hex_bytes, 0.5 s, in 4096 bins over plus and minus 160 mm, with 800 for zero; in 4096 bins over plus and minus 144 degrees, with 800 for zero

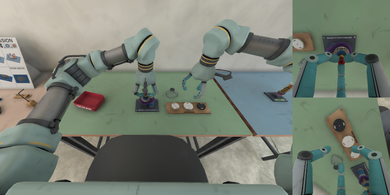R 237 344 352, 0 100 0, -87 0 -50, 61, tips 0 -39 146, 33 19 147, -33 19 147. L -3 363 342, 0 100 0, -88 0 -48, 13, tips 0 15 132, 13 -7 132, -12 -7 133. Base. Head 0 48. Camera 454, 0 75 66, 100 0 0

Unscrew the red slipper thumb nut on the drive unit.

8008008008008008009208008008008008008008008008007FF7FF7D57FE7FF6E6FEE8008008008008008007F48007FF800800800800800
